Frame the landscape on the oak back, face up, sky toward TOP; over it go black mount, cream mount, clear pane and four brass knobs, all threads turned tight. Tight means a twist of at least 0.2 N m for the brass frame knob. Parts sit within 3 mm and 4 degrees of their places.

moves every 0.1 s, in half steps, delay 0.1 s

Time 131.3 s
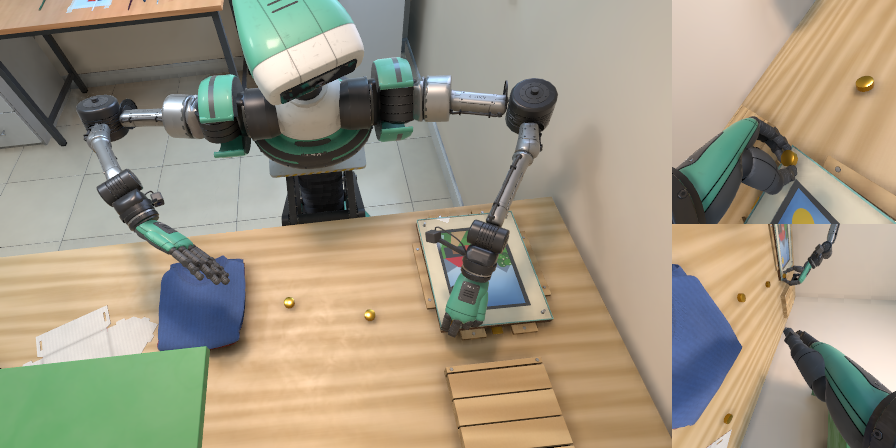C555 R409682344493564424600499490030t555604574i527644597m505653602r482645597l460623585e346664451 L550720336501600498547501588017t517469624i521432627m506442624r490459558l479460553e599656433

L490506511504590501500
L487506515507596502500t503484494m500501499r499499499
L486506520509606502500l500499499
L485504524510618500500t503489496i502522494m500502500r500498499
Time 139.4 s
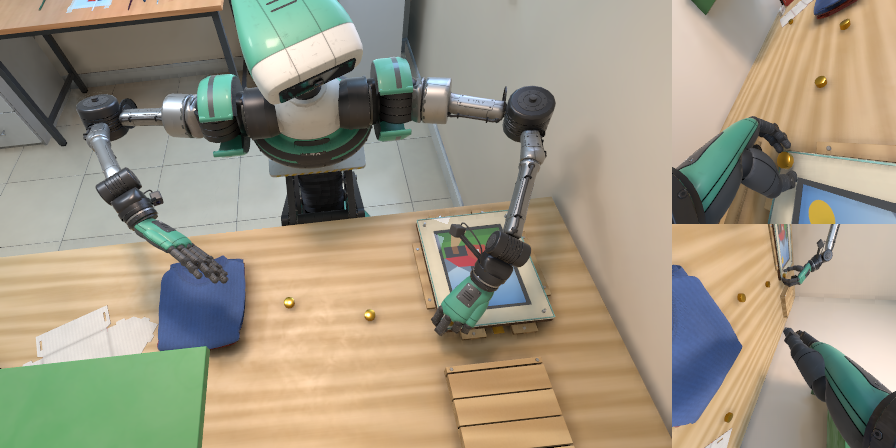C555 R408682344493564423599499490030t555604574i527644597m505653602r482645597l460623585e346664451 L549720338501600500576500565035t514477624i524428625m507426626r490460566l479461560e598659429

L498506500500424500500
L496506501500424500500
L497506503498420500500t503501500
L498504500498414500500t502500500
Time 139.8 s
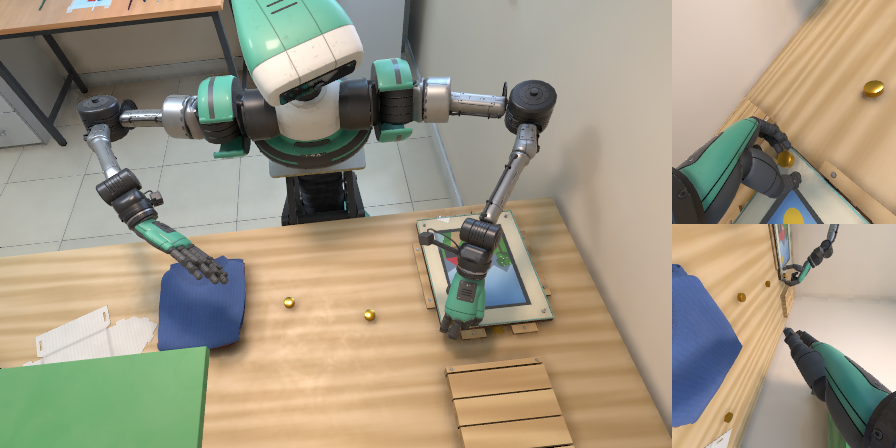C555 R408682344493564423599499490030t555604574i527644597m505653602r482645597l460623585e346664451 L549720338500600501523499597038t519480625i524428626m506427626r490460566l479461560e599657432

L498504499498408499500t501500500e484482459
L497502497498402499500t501499500
L495502497498398499500t504497500
L497502497498396499500e453480419
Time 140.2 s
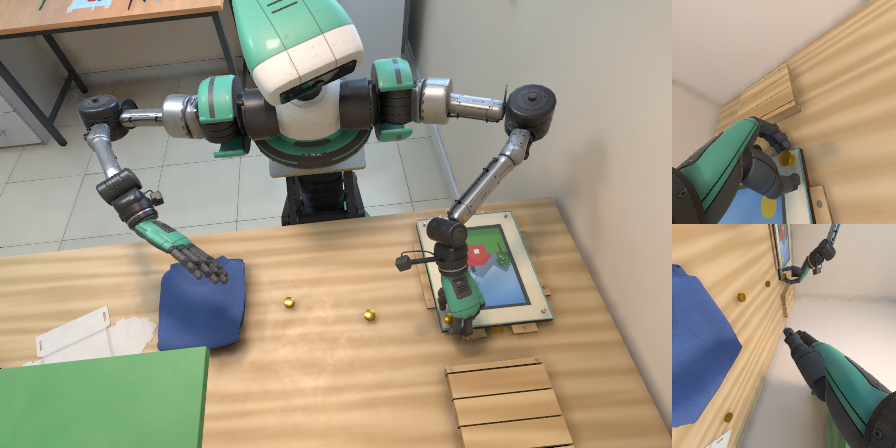C555 R408682344493564423599499490030t555604574i527644597m505653602r482645597l460623585e346664451 L549720337499600501458499591039t517481625i524428626m506426626r490460566l479461560e596654425

L500502500498396499500t501497500m500503499
L500500502500396498500t500498500m499506499e442488422
L501500506501396498500t497499500m498510498
L502500510503396497500m496513497e441504436
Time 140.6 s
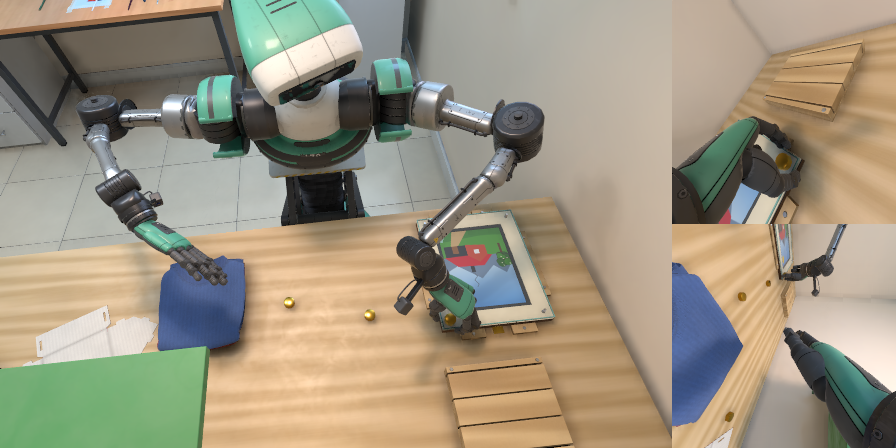C555 R408682343493564424599499490030t555604574i527644597m505653602r482645597l460623585e346664451 L548720335498600498409499540040t518478625i524428626m511418627r490460566l479461560e585651409

L504500516504394499500m493515496e443510444
L506500523504392499500m490517496e443500452
L503500530506398499500i499499500m488519495e445490460
L498492511498504500500m488519494e502500501 B500500500
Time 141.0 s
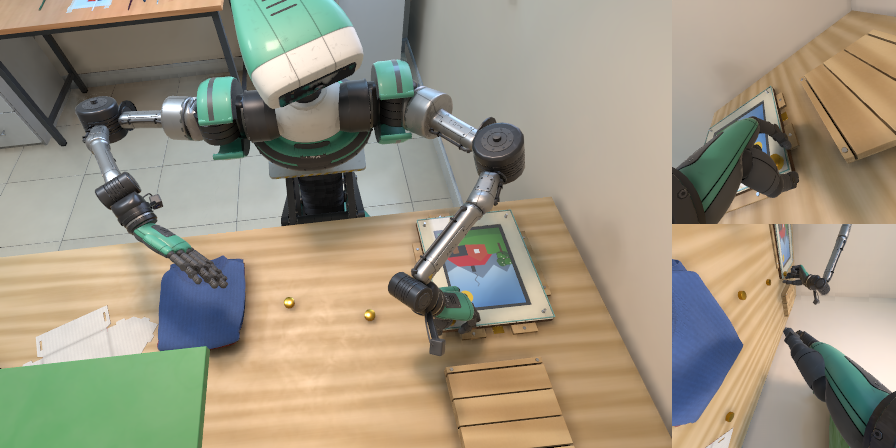C555 R408683342493565424599499490030t555604574i527644597m505653602r482645597l460623585e346664451 L549720331499600495404498472038t516478625i524430625m516421627r490460566l479461560e573652396

Lm488518493
Lm491515494
Lm499500500
Lm500499501
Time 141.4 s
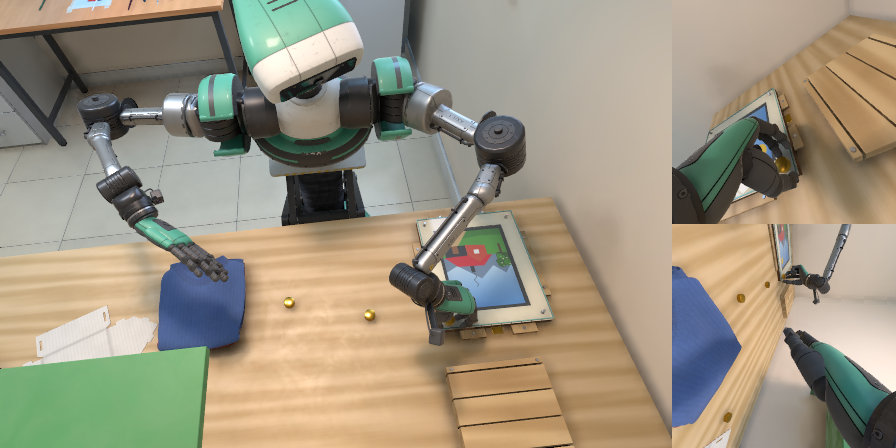C555 R408681345493564423599499490030t555604574i527644597m505653602r482645597l460623585e346664451 L549719334499600494402498483032t516478625i524428626m503435622r490460566l479461560e574652398

Lm502497502
Lt499503500i500498500m500496502
L499496502500498500500m500496501
L500498500500496500500m500497501
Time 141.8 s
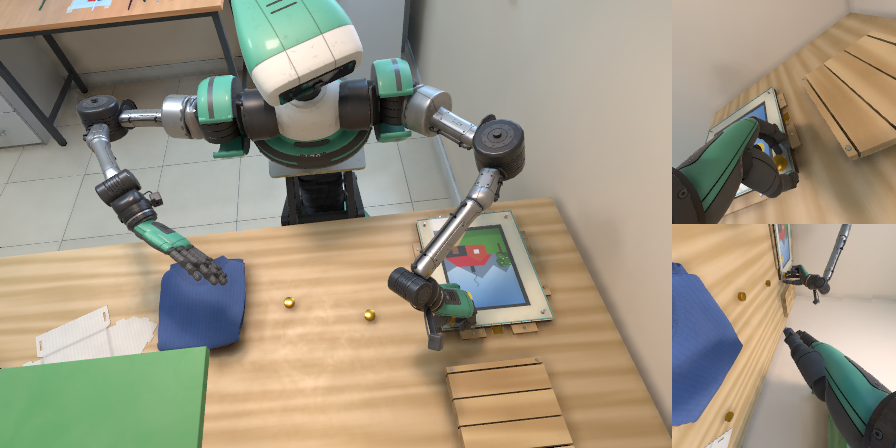C555 R408682344493564424599499490030t555604574i527644597m505653602r482645597l460623585e346664451 L548719333499600495402498482036t515479625i524427626m504429625r490460566l479461560e573652397

L500500500m502497500
L500492500
L500468500500502500500m502499500
L500458500
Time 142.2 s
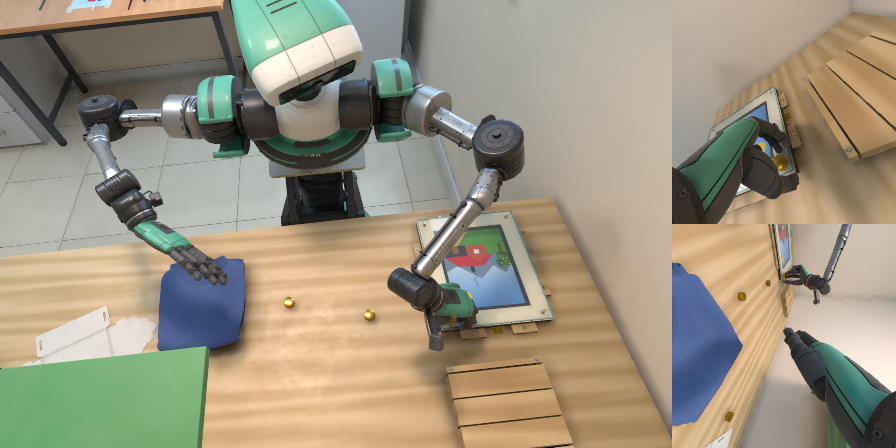C555 R408682344493564424599499490030t555604574i527644597m505653602r482645597l460623585e346664451 L548718333499600495402498480040t515481625i524426626m506426625r490460566l479461560e573652397

L500472500500502500500
hold
hold
hold
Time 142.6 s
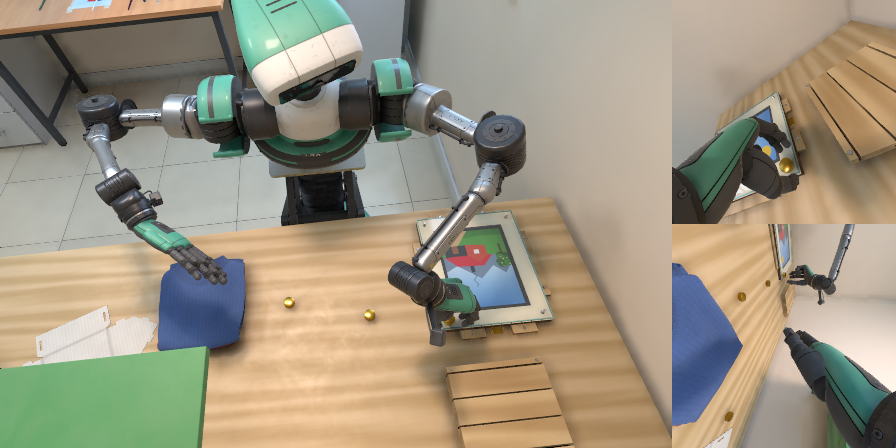C555 R408682344493564424599499490030t555604574i527644597m505653602r482645597l460623585e346664451 L548713332499600495402498482040t515481625i524426626m506426625r490460566l479461560e573650397

hold
L500506516506502499500t500497500i500502500m500502500
L501514531510502498500t500495499
L504520526508502498500t501489498i500505499m500505499r500499498l500500498
L503522512504500499500t500497500i500502500m500501500r500500501l501500500
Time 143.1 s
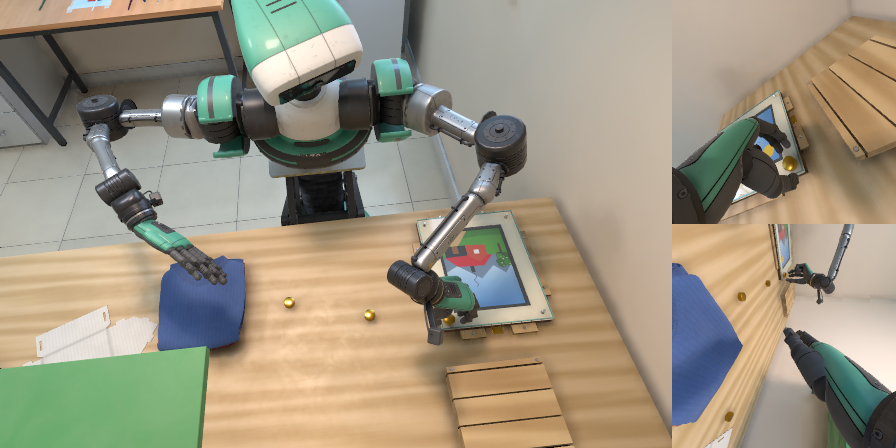C555 R408682344493564424599499490030t555604574i527644597m505653602r482645597l460623585e346664451 L548715336500600498402499483037t515479625i524427626m506427625r490460566l479461560e574650398

L501524504t500502500r500500501
L500524500l500500501
L500516500i500499500
hold
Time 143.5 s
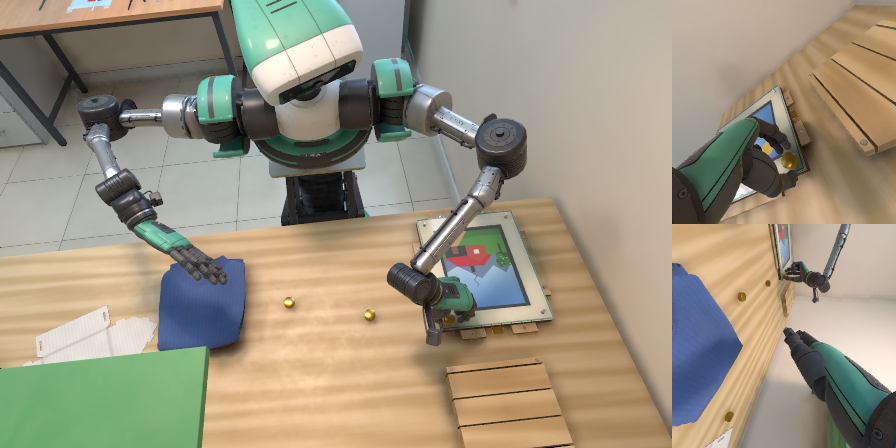C555 R408682344493564424599499490030t555604574i527644597m505653602r482645597l460623585e346664451 L548720337500600500402500483033t515477624i524429626m506428625r490460566l479461560e574652398

hold
Lt500498500i500503500m500503500
L500500500500502500500t500492500i500509500m500508500
Lt500489500i500512500m500512500
L500500500500502500500t500489500i500511500m500511500
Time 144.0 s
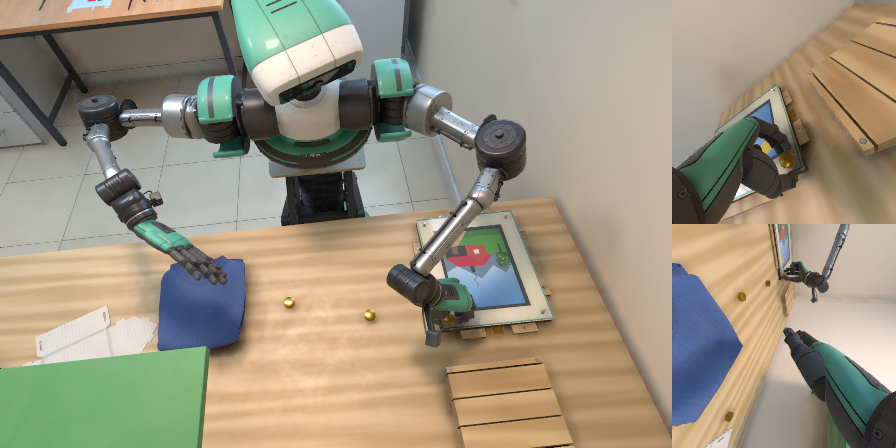C555 R408682344493564424599499490030t555604574i527644597m505653602r482645597l460623585e346664451 L548720337500600500401500483029t515476624i524432626m506431625r490460566l478461560e574653398

Lt500494501i500501500m500505500
L500502500500502500500t501493498i499506498m500503498r500500499
Lt503477491i498513495m499510494r500500497l501500498
L500502500500502500500t505464482i497521492m499517491
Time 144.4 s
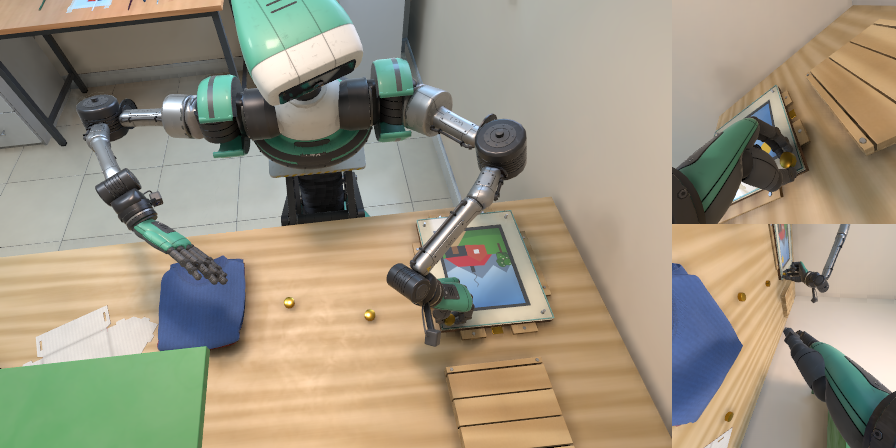C555 R408682344493564424599499490030t555604574i527644597m505653602r482645597l460623585e346664451 L549720337500600500401500484019t515471625i524436626m506438626r490460566l478461560e575653398

L500500500500504502500t505462481i496521491m499517491r500500497l501500497
L500500500t505461480i495523491m499518491r500500497
L500500500500502500500t505461479i495523490r500500497l501500497
L500500500500506500500r500500497
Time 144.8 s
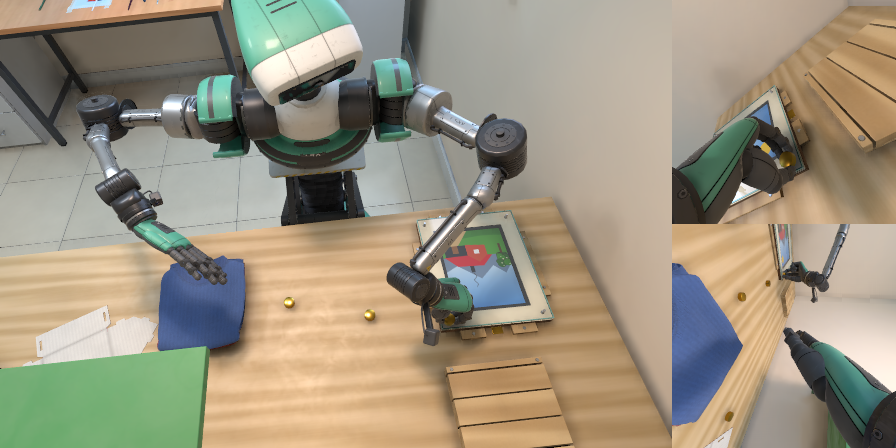C555 R408682344493564424599499490030t555604574i527644597m505653602r482645597l460623585e346664451 L548720337500600500401500486015t515469624i523437626m506440624r490460562l479461557e575653398

L500500502500534500500t505465483i499521491m500515492r500500497l500500498e514486515
L500502502500562502500t504467485i499521492m500514493l500500498
L500502500502580501500t503471488i499518494m501511495r500499497l500500498
L500502500502582501500t502473489l500499498
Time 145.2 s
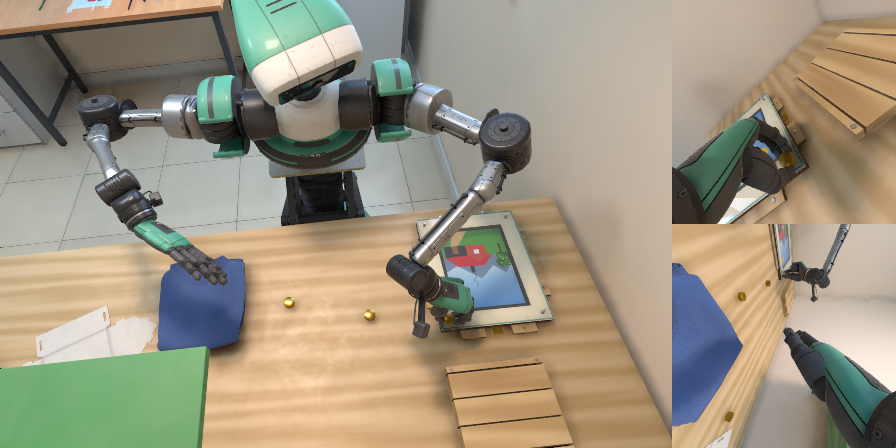C555 R408682344493564424599499490030t555604574i527644597m505653602r482645597l460623585e346664451 L548720337501600499400501509015t515469624i522437625m505440624r490460559l479461554e578651401

L498502500500556502500t503470487i498519493m500512494l500499498
L498502500500522502500t503467485i498520492m499514493r500499499
Lt503466484i498521492l500499499
Lr499499499
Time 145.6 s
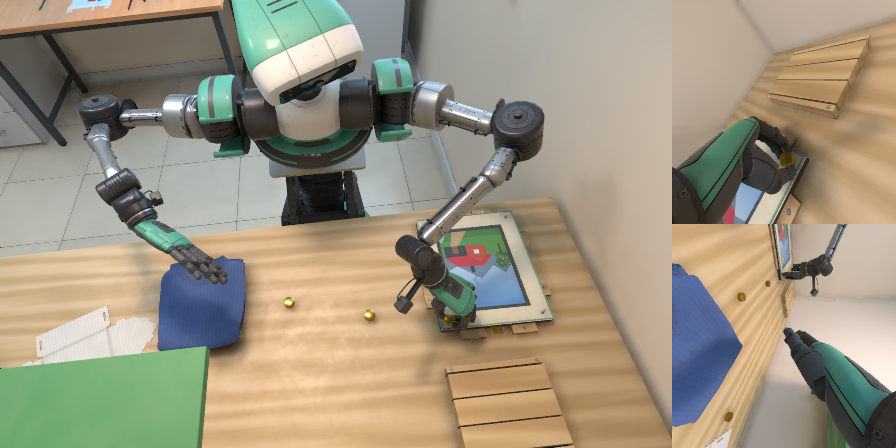C555 R408682344493564423599499490030t555604574i527644597m505653602r482645597l460623585e346664451 L549720337501600499412501547015t515469624i523437626m506440625r490459557l479460552e585651408

L498502500500506502500t503468485i497519492r499499499l500499499
L498502500502538501500t503471488i496517494m500512494r499499499e519494526
L498504500502572501500t503474489i496516494m500511495r500498499
L499504502502592501500t503475490i497515495m500510495
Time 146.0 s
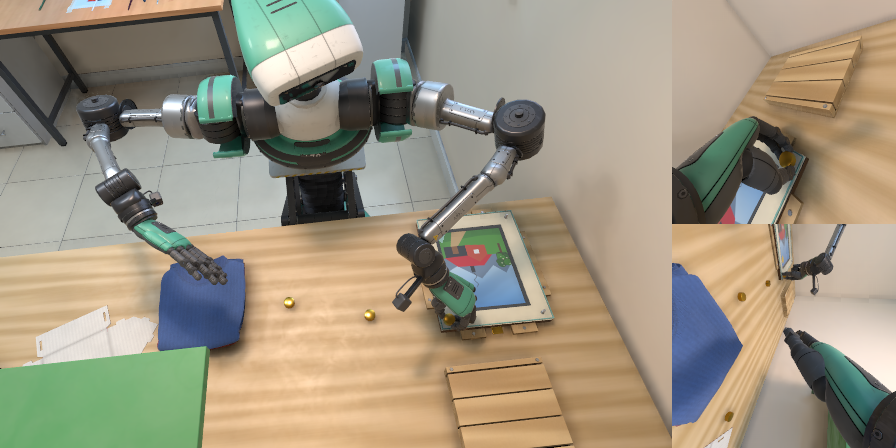C555 R408682344493564424599499490030t555604574i527644597m505653602r482645597l460623585e346664451 L548720337501600500417501556015t514469624i524437625m505440625r490458556l478459551e586650410

L499504502503596503500t502477491i498515495m500509496
L499506502503596503500t502478492i498514495e541522574
L499504502502594501500t501479492i498515495
L499504504500590502500
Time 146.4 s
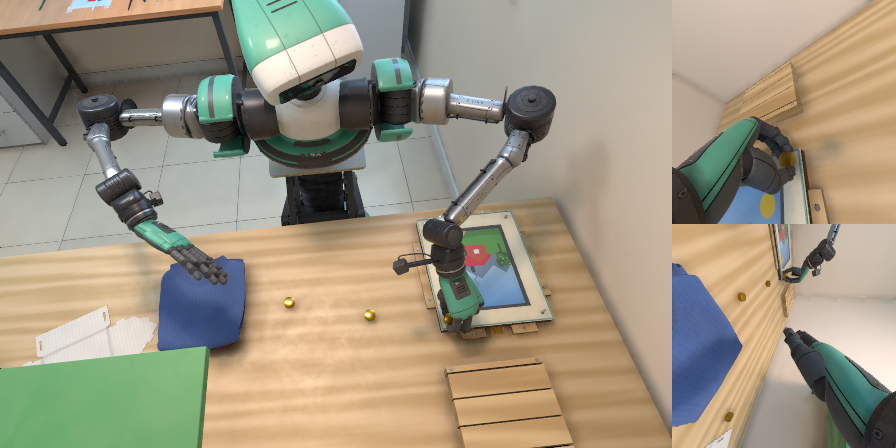C555 R408682344493564424599499490030t555604574i527644597m505653602r482645597l460623585e346664451 L549720337501600500470500595016t515469624i524437626m505439625r490457555l478458551e596654425

L499506504501584504500t501480493m500509496
L497506505503576503500i498516495
L495506505502572501500t500481493m500507497e500500500
L493506506502572501500
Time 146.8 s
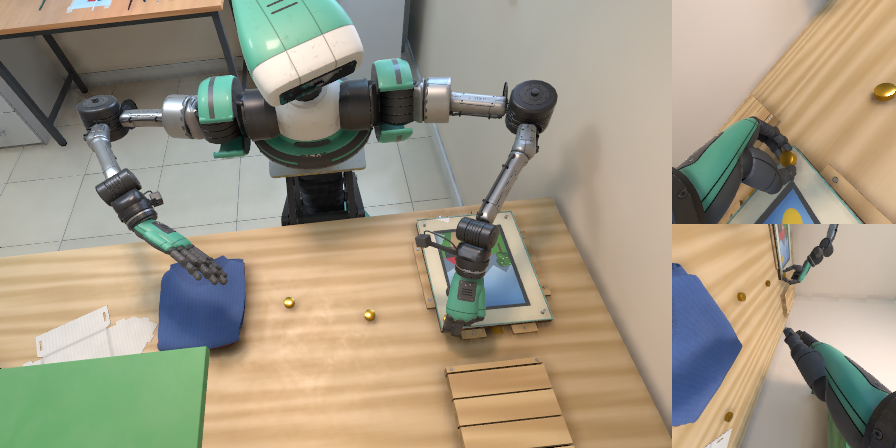C555 R408682344493564424599499490030t555604574i527644597m505653602r482645597l460623585e346664451 L549720337501600499529501596017t516469624i522433627m506440624r490457555l478458551e599658433

L494506508504572501500t501480493m500507497
L490506511506578501500
L487506514506586501500
L486506518509592502500t503486495
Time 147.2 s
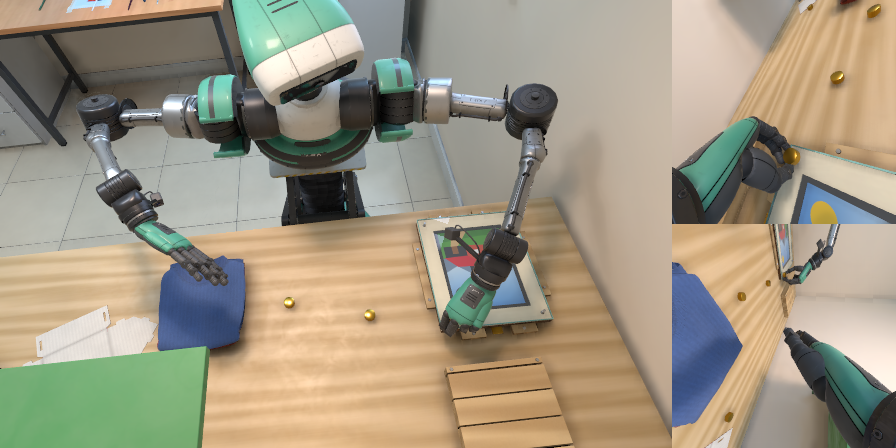C555 R408682343493564424599499490030t555604574i527644597m505653602r482645597l460623585e346664451 L551720335501600497571501570010t514464622i520431627m506447621r490457555l478458551e598658430

L485504522508598500500i502519494e468504430
L484504527508602500500t503489496i503521495m500502500e460504421
L485504532510604500500i504520495e451504419
L489502538512606499500i504518495e443508419
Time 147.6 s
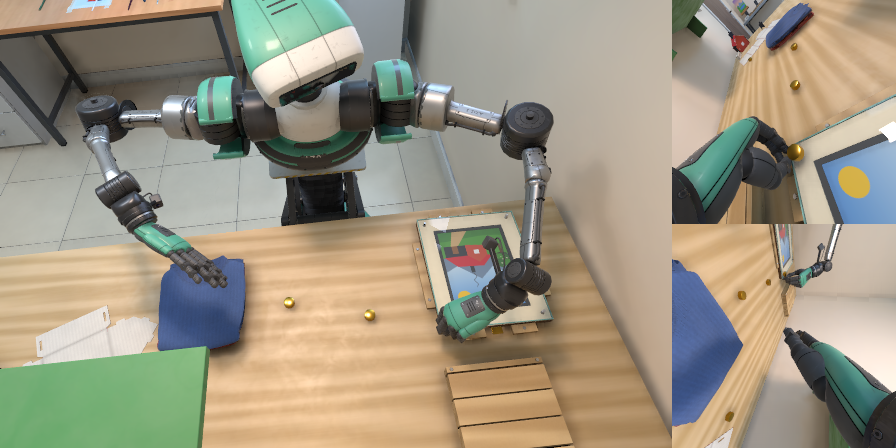C555 R408682342492564424599499489030t555604574i527644597m505653602r482645597l460623585e346664451 L550720332501600495599500514000t516455619i518435626m505448621r490457555l478458551e592659416

R499492513 L500492510498496500500t500495498i504515495m500504499e503500503 B500500500
L507492504t501494498
Li499510496
Lt501495498i499511496m500505498
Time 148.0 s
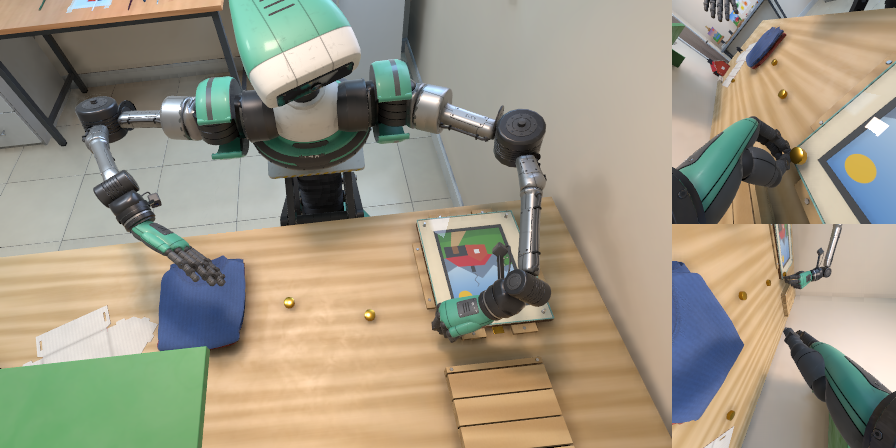C555 R407682344493564423599499490030t555604574i527644597m505653602r482645597l460623585e346665451 L548719332500600492600500499000t516451619i522444625m505449622r490457555l478458551e589659412

Lt501495498
hold
L503498505t500495497i499510497
L500500502
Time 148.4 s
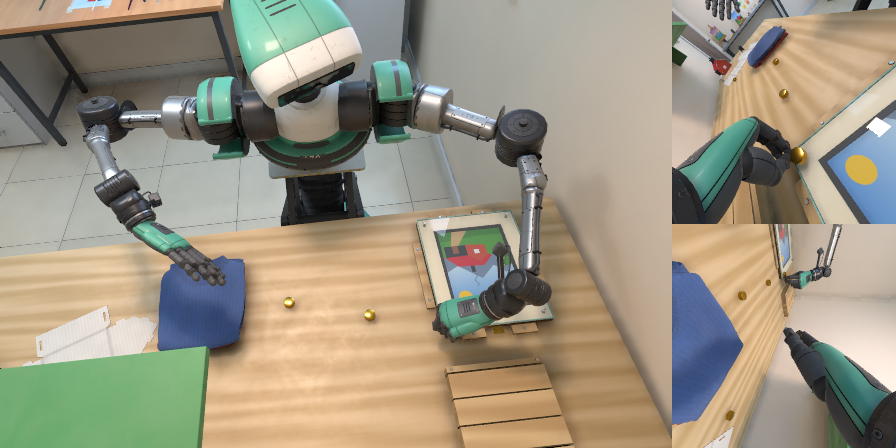C555 R407682343493564424599499489030t555604574i527644597m505653602r482645597l460623585e346665452 L548719332500600493600500499000t517451619i523445625m506449622r490457555l478458551e589659412

hold
L502498501t500496497
L502498501502498500500t499505501i499501499m500497501r500502502l500501501
Lt498520505i500488501m500484503r500502504l501502505
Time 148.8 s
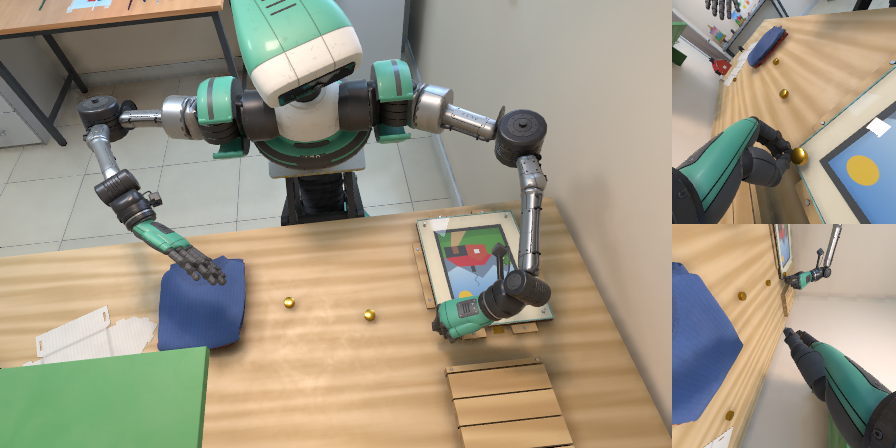C555 R407682344493564424599499489030t555604574i527644597m505653602r482645597l460623585e346665452 L548719332500600493600500499000t517451618i524446625m506450622r490457555l478458551e589659411

Lt498529506i501484501m500482503r500502509l501503506
L500494502500498500500t499527505i501483500m501480502r500501506l501501507
L500474500500500500500t500515502i500488500
L500458500t500505500i499494499r500500502
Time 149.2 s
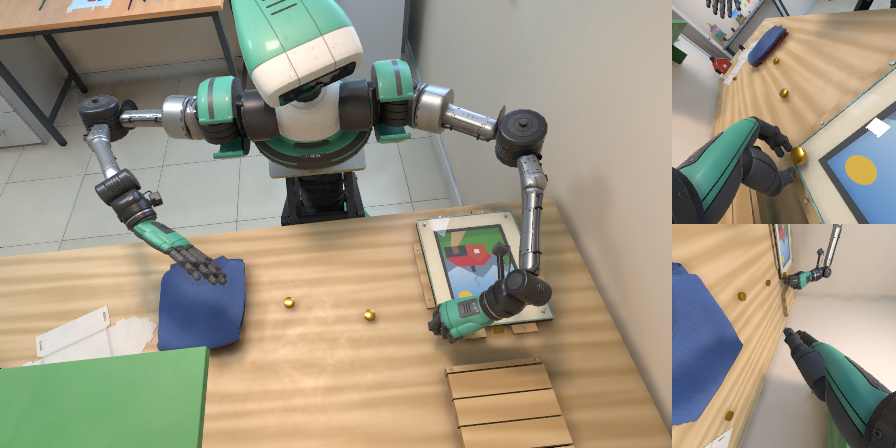C555 R408682344493564424599499489030t555604574i527644597m505653602r482645597l460623585e346665451 L548719332500600494600500500023t515472623i524434626m506435625r490459562l479461556e589659412

L500468500500502500500m500498500r500500502l500500501
Lr500500502l500500501
L500498500
hold
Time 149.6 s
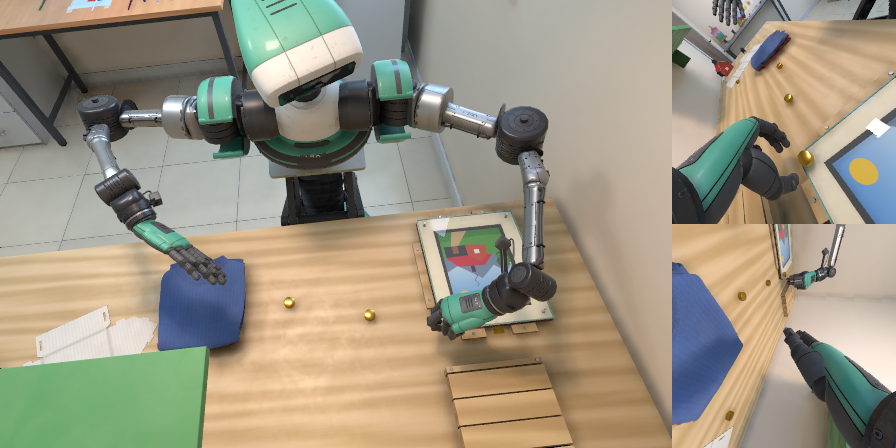C555 R407682344492564424599499489030t555604574i527644597m505653602r482645597l460623585e346665452 L548713332500600494600500499040t515481624i523425625m506426625r490459565l478461559e589658412

L499500504502500501500t500497500i500502500m500503500
L500506518507500502500i500501500m500502499
L503512530511500502500t501489499i500504500m500505499r500500499l501500498
L505520528510500500500t500501500i500499500m500501500r500501501l501500500
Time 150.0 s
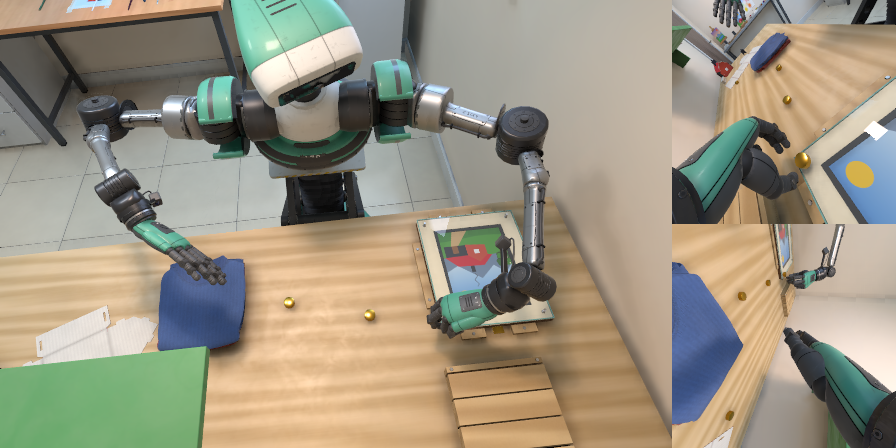C555 R407682344493564424599499489030t555604574i527644597m505653602r482645597l460623585e346665452 L548714334499600497600500499036t515478624i523427625m506428625r490459565l478461560e589658412

L502524516t500493499i500504500m500504500r500500499l500500499
L499526506t499503501i500501501m500499501r500500501l500500501
L500524502
L500514500t500504501
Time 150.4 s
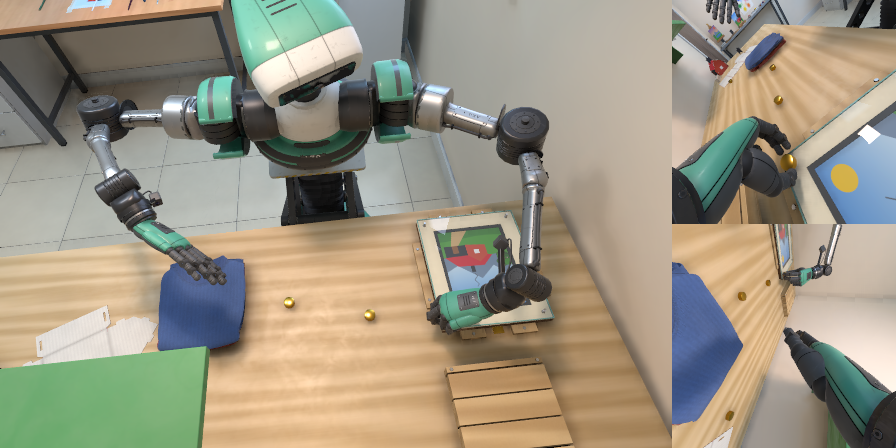C555 R407682344492564424599499489030t555604574i527644597m505653602r482645597l460623585e346665452 L549719337500600500600500499029t515474624i523429625m506431625r490460565l479461559e591660414

Lm500499500
hold
Lt500502500
L502504500500492502500t500503500i500499500m500499500e503496505
L502504501500456500500e521494534
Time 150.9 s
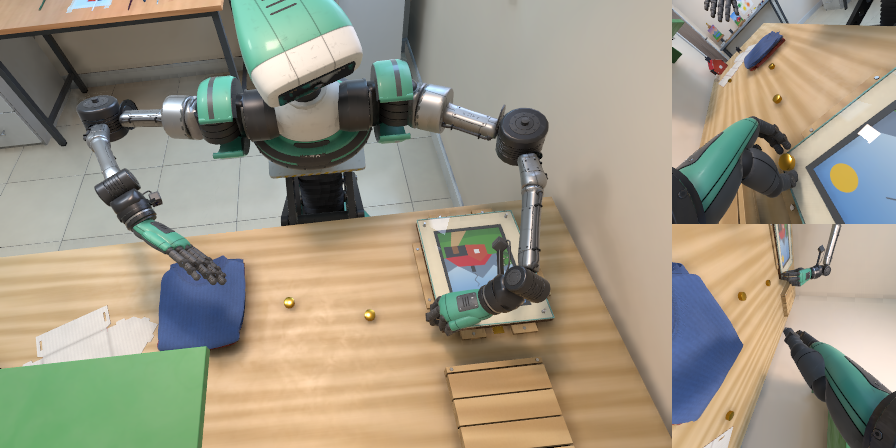C555 R407682344493564424599499489030t555604574i527644597m505653602r482645597l460623585e346665452 L549720337500600500600500499033t515477624i523429626m506429625r490460566l479461560e591660413

L500504502500420500500t500503500
L501504504500404500500t501503501e534492572
L501504504500404500500t502503501
L499504502498412500500
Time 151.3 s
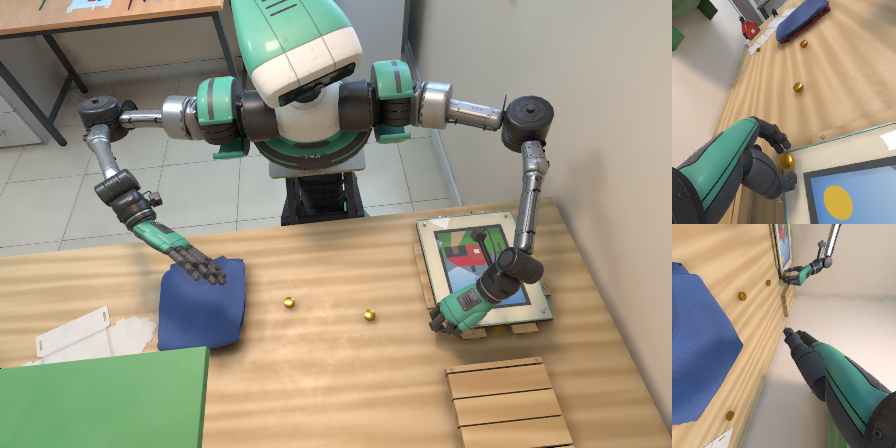C555 R407682344493564424599499489030t555604574i527644597m505653602r482645597l460623585e346664452 L549720337501600501590499544036t513479624i523428626m506427626r490460566l479461560e596659423

L496506501498418500500t502501500
L496506501499424502500t503500500
L498504500498426500500t504499500
L499504502500426500500t504498500
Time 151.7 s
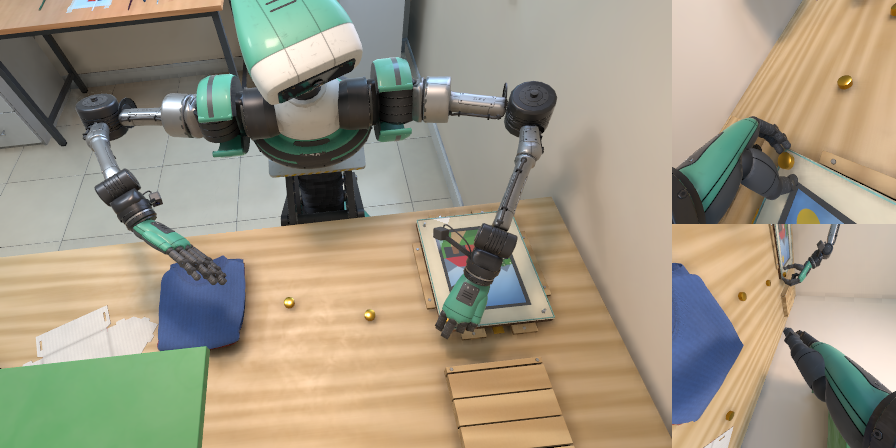C555 R407682344493564424599499489030t555604574i527644597m505653602r482645597l460623585e346664452 L549720337500600501550499587039t513481624i523428626m506428626r490460566l479461560e599657432

L498504500500422500500t504498500
L498504499498414499500t504498500i500500499
L496502499498406499500t504498500
L498502499498402499500
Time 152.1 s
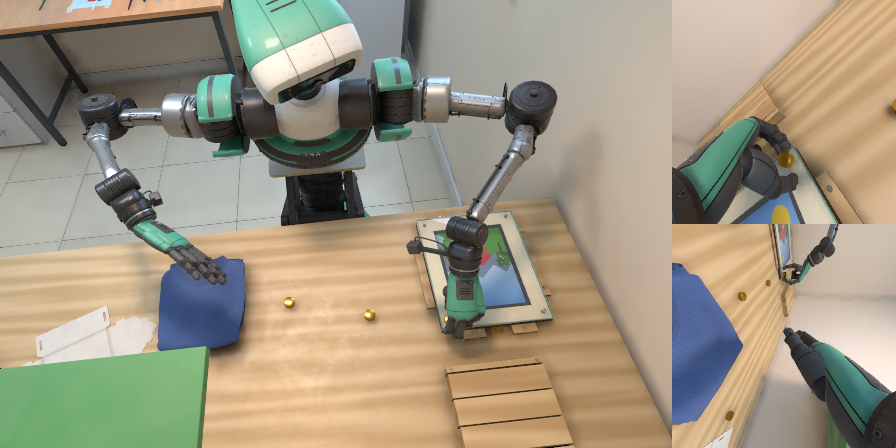C555 R407682344492564424599499489030t555604574i527644597m505653602r482645597l460623585e346664452 L549720337500600501496499600037t514480624i523428626m506428626r490460566l479461560e598656430

L498502499500400498500e461474423
L498502499500398498500
L500500500499398496500t502499500
L501500504501398496500t499499500m499504498e439490420
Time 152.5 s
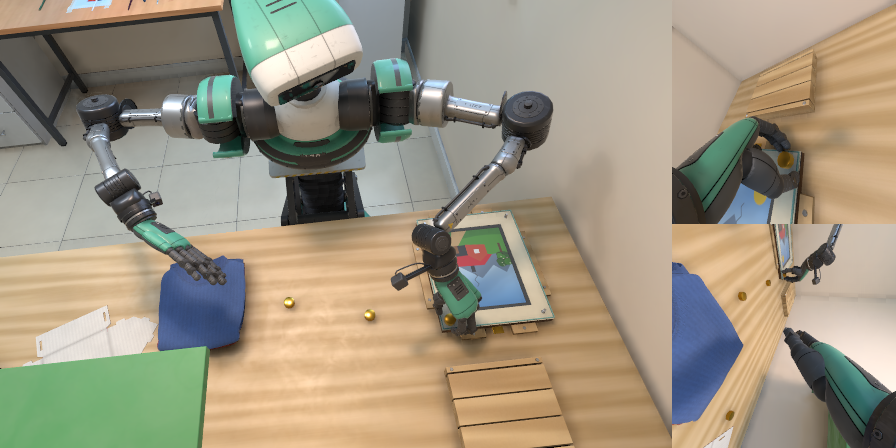C555 R407682344492564424599499489030t555604574i527644597m505653602r482645597l460623585e346664452 L548720337499600500432499573038t517478624i523428625m508422626r490460566l479461560e591652415

L502500508501398498500t498495499i500502500m497508498r500500499l500500499e437486429
L505500511501396498500t498490498i500504500m495513497r500500497l500500497e439498437
L506500515503396497500t500485496i500507499m493517496l501500497e446510447
L506500523506394499500t500487497m491517496r500500497e447510453
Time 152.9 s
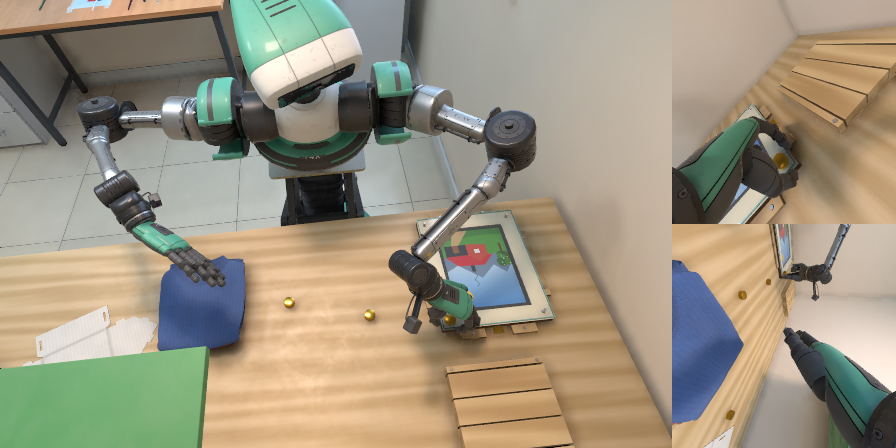C555 R407682343492564424599499489030t555604574i527644597m505653602r482645597l460623585e346665452 L547720334499600498401499512035t516474624i523430625m515418627r490460565l479461559e578651401

L504500532508402500500t499509502i500496501m491511498r500500502l500500502e449498461
L498500542510434500500m490512497r500500502l500500502e468494479
L496490516498516500500t499514503m490510497e509506504 B500500500
L497488497490534500500m494505499r500500501l500500501
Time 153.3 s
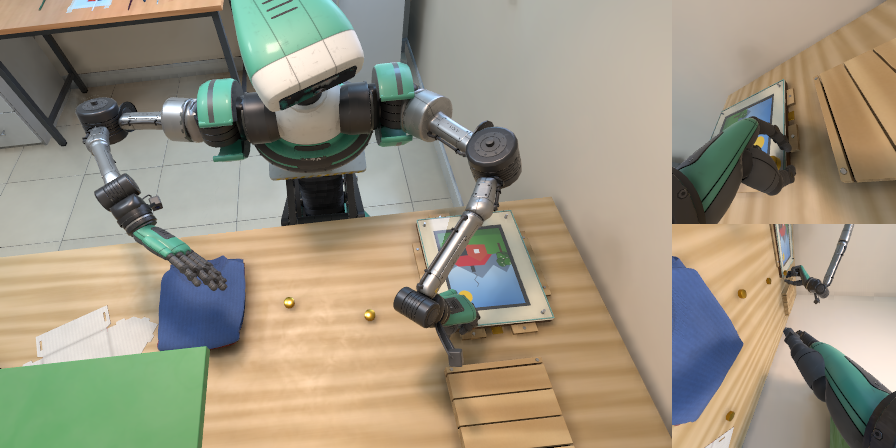C555 R408683341492565424599499489030t555604574i527644597m505653602r482645597l460623585e346664451 L549721333500600500410500456028t515473624i523432625m511428625r490460565l479461558e569650393

Lm498500500r500500501
Lm500497501
Lm500497501
L500496502t500502500i500497500m501495501
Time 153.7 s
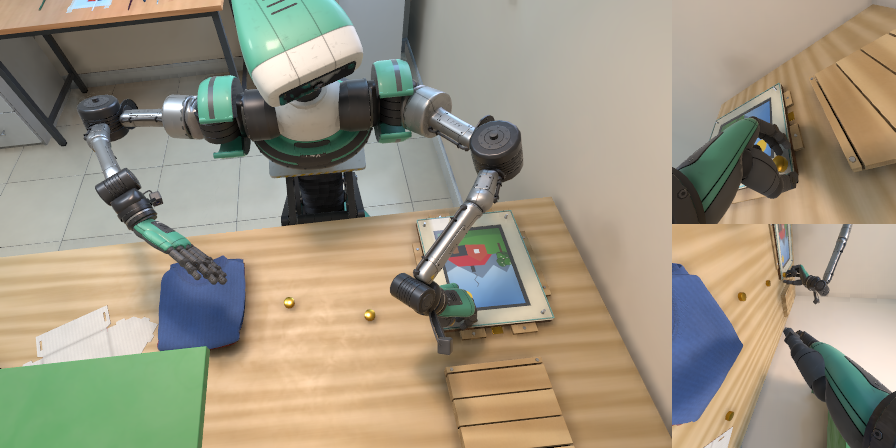C555 R408682344492564424599499489030t555604574i527644597m505653602r482645597l460623585e346665452 L549719333499600495404498471034t515479625i523428626m505431624r490460566l479461559e571651395

L501496504500498500500
L500498502500496500500
hold
L500488498
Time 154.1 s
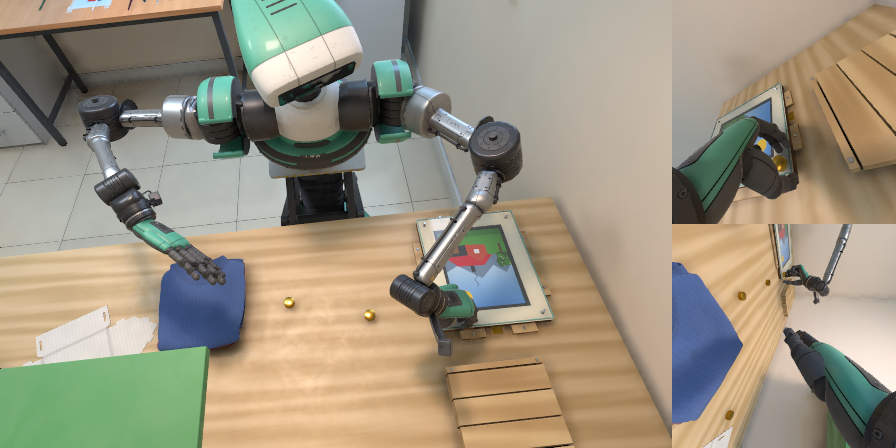C555 R407682344492564423599499489030t555604574i527644597m505653602r482645597l460623585e346665451 L549719332499600495405498469040t515480624i523426626m506426625r490460566l479461559e571651395

L500464500500502500500
L500458502500504500500
hold
L500496500
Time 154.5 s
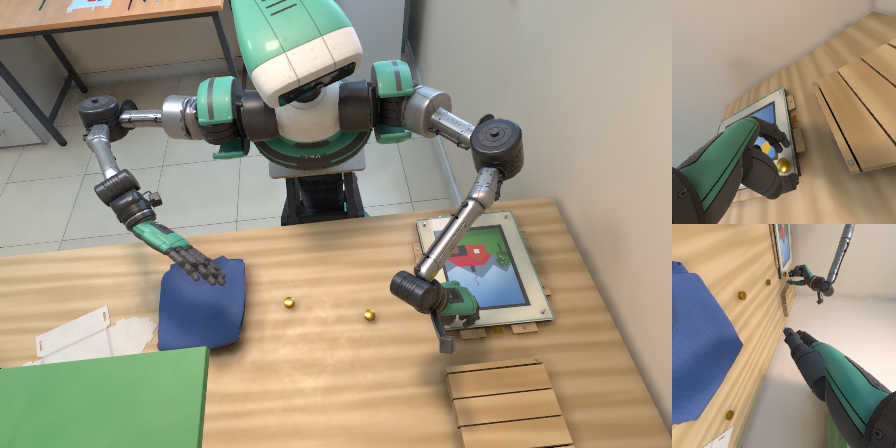C555 R407682343492564424599499489030t555604574i527644597m505653602r482645597l460623585e346665451 L549714332499600495405498470040t515480624i523425626m506426625r490460566l479461559e571649395

hold
hold
hold
L498502519504500501500t500497500i500503500m500503500
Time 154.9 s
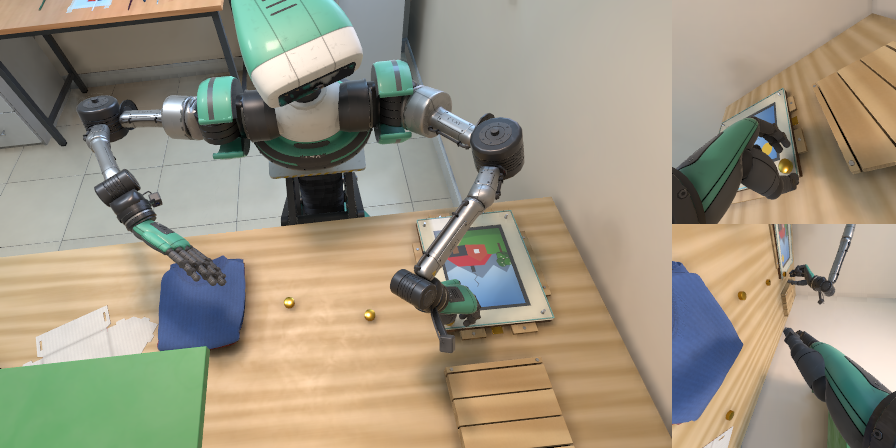C555 R407682343492564424599499489030t555604574i527644597m505653602r482645597l460623585e346665451 L549713332499600495405498470040t515480624i523425626m506426625r490460566l479461559e571649395

L497508532508500500500t500495499i500503499m500502499
L500516527t501489498i500506499m500504499r500500498l500500498
L501522514504500499500t500498500i500502500m501500500r499500500l501500500
L499526504t500495499i500503500m500503500r500500499l500500499
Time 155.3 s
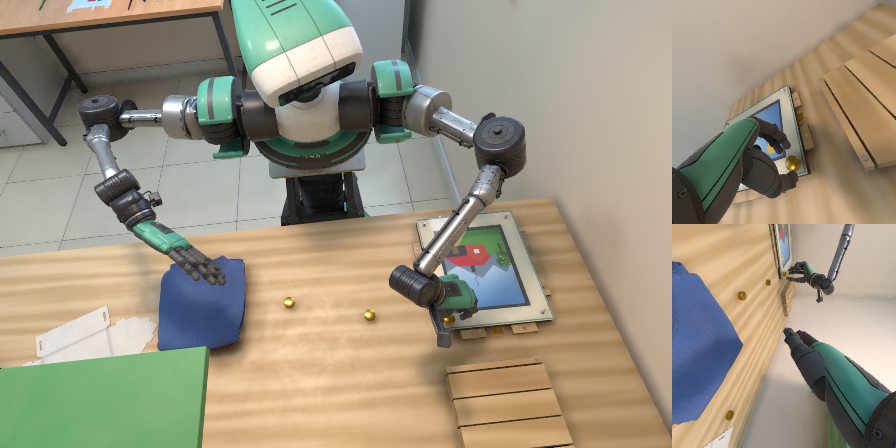C555 R407682343492564424599499489030t555604574i527644597m505653602r482645597l460623585e346665451 L549715336500600499405499470032t515475624i523429625m506428624r490460566l478461559e573650396

L498524500t500505501i500498500m500500501r500500501l500500501e495504495
L500514500l500500501
Lt500505501r500500501
hold
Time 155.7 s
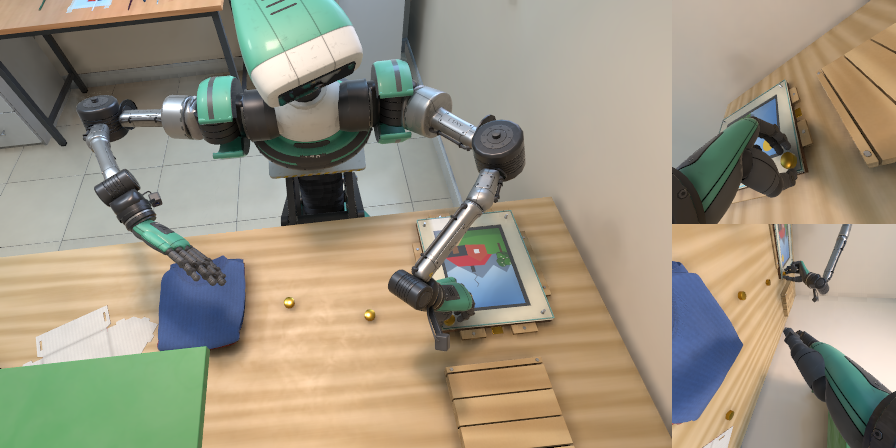C555 R407682343492564424599499489030t555604574i527644597m505653602r482645597l460623585e346664452 L548720337500600500405500470031t515476624i523429625m506429625r490460565l478461559e573651396

hold
L500500500500502500500t500497500i500502500m500503500
Lt500494500i500504500m500505500
L500500502500502500500m500505500
L500500500500502500500t500495500i500504500m500505500
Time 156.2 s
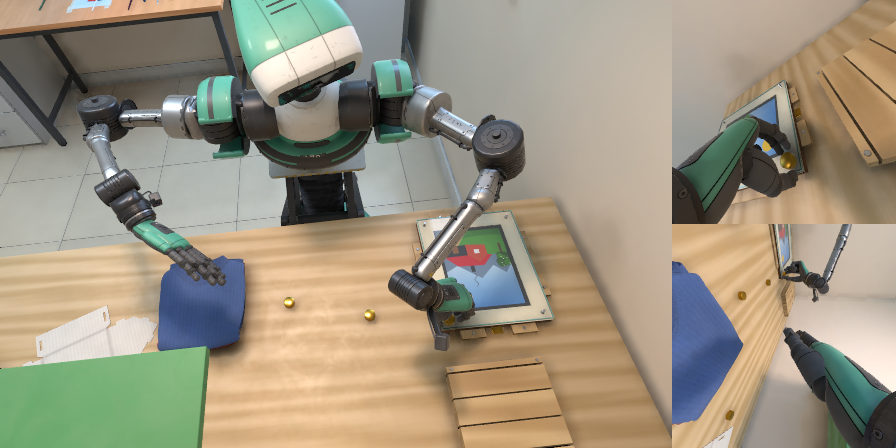C555 R407682343492564424599499489030t555604574i527644597m505653602r482645597l460623585e346664451 L549720337500600500404500471030t515475624i523430625m506431625r490460566l479461560e573651396

L500500500500502500500t500496500i500504500m500505500
L500500500500508500500t500501500i500504500m500505500
L500498502500544500500i500504501m500505500
L500498500500582500500i500504500m500500499
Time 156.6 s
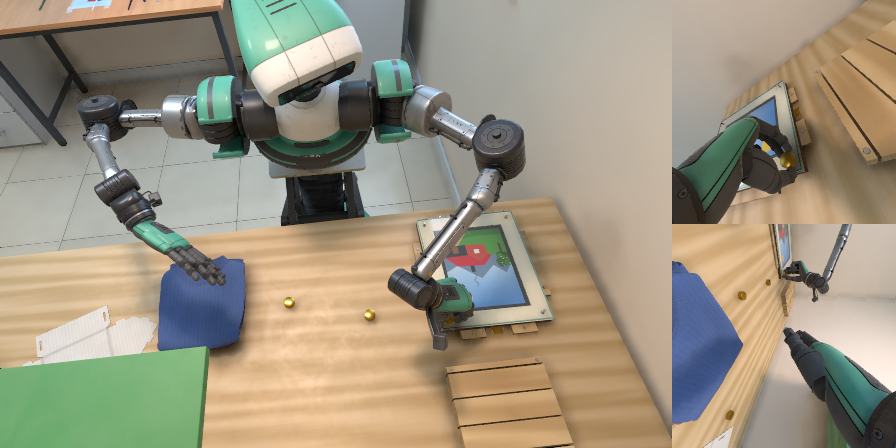C555 R407682343492564424599499489030t555604574i527644597m505653602r482645597l460623585e346664452 L548720337500600500403500474021t515472625i523435625m506437626r490460566l479461560e573651396

L500498500500604500500t500498500i501500500m500502499e553482555
L498498500500610500500t501489498i500504499m500505498r500500499l500500499
L499498502500612502500t501481494i499507497m500510496r500500497l501500497
L499500502502612501500t501477492i498511496m500513495e567514587
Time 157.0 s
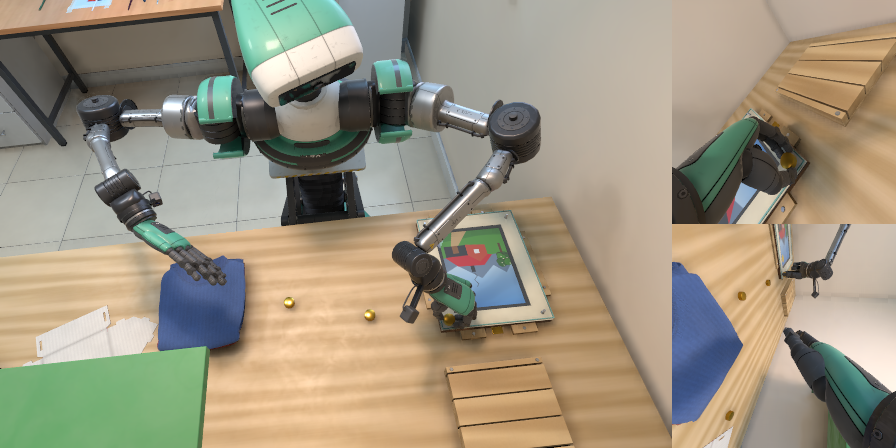C555 R407682343492564424599499489030t555604574i527644597m505653602r482645597l460623585e346664451 L549720337500600500409500541020t516472625i524436626m506437626r490460566l479461559e583649407

L500500502500612500500r500500497
L499500502500610500500m499513494r500500497l501500497
L499500502500606502500t500480493
L500502502500600502500r500500497
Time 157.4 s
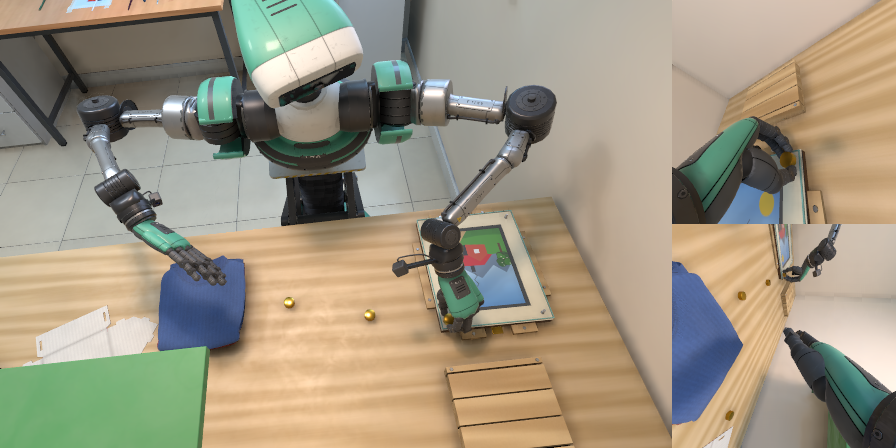C555 R407682343492564424599499489030t555604574i527644597m505653602r482645597l460623585e346665451 L548719337500600500467500594017t516469624i524437625m506437626r490460562l479461556e596654424

L501502504500592502500r500500497l500500498
L501500504500586502500
L500502502503582503500
L500502502502582501500r500499498l500499498
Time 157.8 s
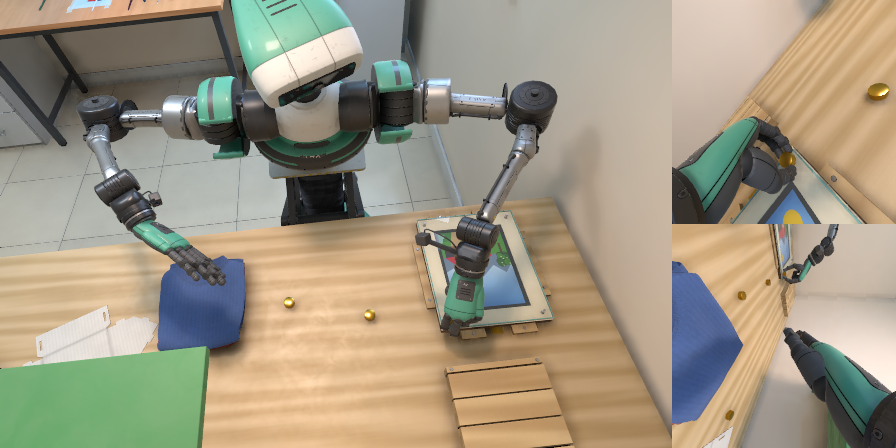C555 R407682343492564424599499489030t555604574i527644597m505653602r482645597l460623585e346665451 L548719337501600499527500596017t516469624i524437625m505438625r490460559l479461554e600658433

L500500502502588501500
L503500503502594501500
L502500501502602501500t499480493r499499499l500499499
L500500502502608501500
